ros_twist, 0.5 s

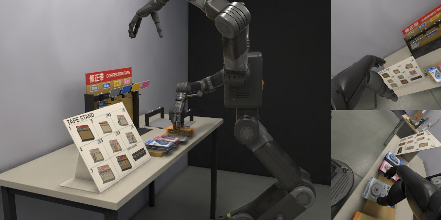R 329 -55 87, 0 0 -100, 14 99 0, 67, tips 15 5 125, 24 88 126, 7 87 126, -10 40 66, -21 39 60. L 369 365 567, 0 0 -100, -100 0 0, 96, tips 15 12 123, 21 -106 124, 4 -106 125, -13 -107 122, -28 -104 102. Base. Camera -78 1749 542, 26 -95 -19, -97 -26 -1

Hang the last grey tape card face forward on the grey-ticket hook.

right_twist: {linear: {x: 0.003, y: -0.005, z: -0.095}, angular: {x: -0.01, y: 0.00, z: 0.18}}
right_gripper: {position: 0.067}
right_thumb: {thumb_x: 0.000, thumb_y: 0.000, thumb_z: 0.000}
right_index: {index_x: 0.000, index_y: 0.000, index_z: 0.000}
right_middle: {middle_x: 0.000, middle_y: 0.000, middle_z: 0.000}
right_ring: {ring_x: 0.000, ring_y: 0.000, ring_z: 0.000}
right_little: {little_x: 0.000, little_y: 0.000, little_z: 0.000}
left_twist: {linear: {x: 0.000, y: 0.000, z: 0.000}, angular: {x: 0.00, y: 0.00, z: 0.00}}
left_gripper: {position: 0.096}
left_thumb: {thumb_x: 0.000, thumb_y: 0.000, thumb_z: 0.000}
left_index: {index_x: 0.000, index_y: 0.000, index_z: 0.000}
left_middle: {middle_x: 0.000, middle_y: 0.000, middle_z: 0.000}
left_ring: {ring_x: 0.000, ring_y: 0.000, ring_z: 0.000}
left_little: {little_x: 0.000, little_y: 0.000, little_z: 0.000}
cmd_vel: {linear: {x: 0.000, y: 0.000}, angular: {z: 0.000}}
